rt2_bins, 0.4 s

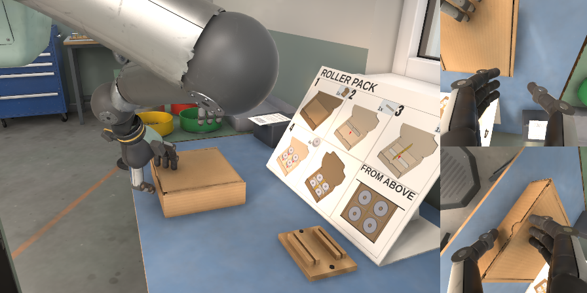R 304 -8 856, 33 38 -86, 59 63 50, 52, tips 0 -35 145, 23 34 146, 0 35 146, -23 35 147. L 456 118 947, 0 -6 -100, 0 100 -6, 48, tips 0 34 145, 23 -32 147, 0 -32 147, -23 -32 146. Base. Camera 224 -747 1234, 27 88 -39, 95 -30 -1

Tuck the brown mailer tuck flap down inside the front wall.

0 128 127 124 128 124 129 149 128 128 128 128 128 128 128 128 128 128 128 128 128 128 128 128 128 128 158 128 128 128 128 128 128 128 128 128 128 128 128 128 128 128
